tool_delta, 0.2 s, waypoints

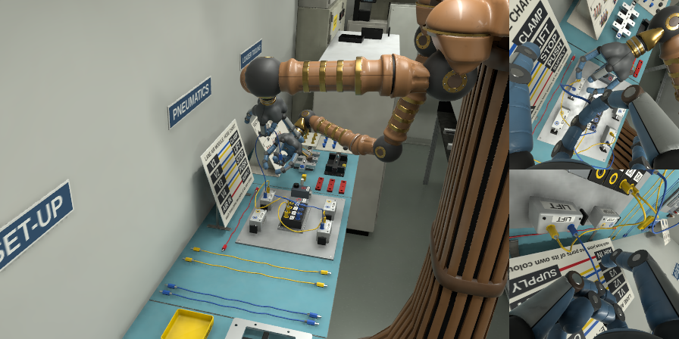R 97 886 1812, -54 58 -61, -36 -81 -46, 0, tips 0 29 136, 29 0 179, 0 -23 91, -30 0 179. L 87 689 1756, 14 85 51, 47 -51 72, 0, tips 0 6 163, 116 0 177, 0 -8 162, -127 0 172. Base. Camera 1071, 1 44 90, 100 -2 0

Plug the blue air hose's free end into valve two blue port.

R498531472499501500500t500508482i501501500m500501512r500500500 L499499504t500481481i500500500m500528471r499500499 B500500500
